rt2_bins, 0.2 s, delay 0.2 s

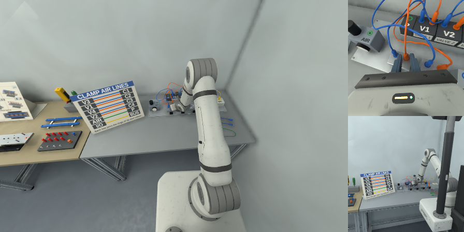R 707 126 63, 67 31 -67, 43 -90 1, 22. Base. Camera 1 147 755, 65 -3 -76, -4 -100 0

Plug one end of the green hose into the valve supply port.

0 115 122 142 126 141 112 205 128 128 128
